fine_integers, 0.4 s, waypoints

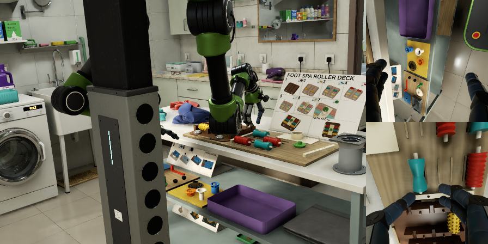R 541 3 85, -1 1 -100, -100 0 1, 38, tips 0 -28 145, 12 27 147, -12 27 146. L 200 220 7, 53 0 -85, -85 0 -53, 126, tips 0 75 145, 12 -74 147, -12 -74 147. Base. Camera -765 -1074 509, 62 75 -24, 76 -65 -7
54102,280,8546,-22218,22205,128,3838,0,-2810,14519,1152,2728,14672,-1151,2747,14646,20016,22034,704,-19019,19058,-5514,12610,0,7517,14544,1152,-7405,14655,-1152,-7405,14655,0,0,0

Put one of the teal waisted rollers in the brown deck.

55674,-2326,8573,-22214,22211,49,3866,0,-2752,14537,1151,2741,14666,-1152,2703,14638,20001,22050,701,-19013,19050,-5522,12610,0,7519,14542,1151,-7410,14652,-1152,-7410,14652,-4,13,-1
